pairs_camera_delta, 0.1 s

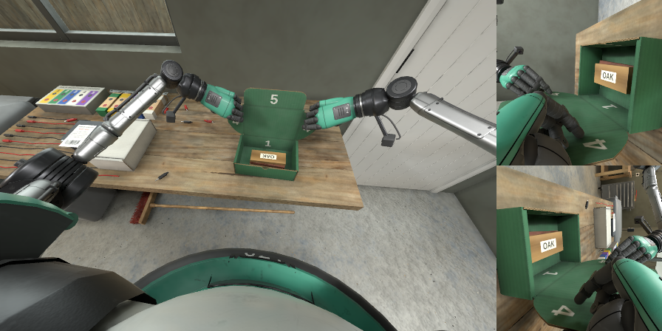R 208 -134 546, -22 -9 97, -94 28 -18, 19, tips 15 22 125, 15 70 126, 6 44 75, -10 40 66, -21 39 60. L -45 -170 574, 40 -1 92, -80 -49 34, 19, tips 15 -23 124, 16 -71 126, 6 -44 75, -10 -40 66, -21 -39 60. Base. Head 8 53. Camera 528, -1 -57 -82

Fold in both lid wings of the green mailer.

R: position x=-2 y=+2 z=+0 rotation rx=+1.9 ry=+2.8 rz=+5.1 grip=-1 thumb thumb_x=+0 thumb_y=+1 thumb_z=+0 index index_x=+0 index_y=+0 index_z=+0 middle middle_x=+0 middle_y=+0 middle_z=+0 ring ring_x=-1 ring_y=+0 ring_z=+0 little little_x=-1 little_y=+0 little_z=+0 | L: position x=+2 y=+2 z=+0 rotation rx=+1.5 ry=-2.6 rz=-5.3 grip=-1 thumb thumb_x=+0 thumb_y=-1 thumb_z=+0 index index_x=+0 index_y=+0 index_z=+0 middle middle_x=+0 middle_y=+0 middle_z=+0 ring ring_x=+0 ring_y=+0 ring_z=+0 little little_x=+0 little_y=+0 little_z=+0 | base forward=+0 left=+0 turn_left=+0.0
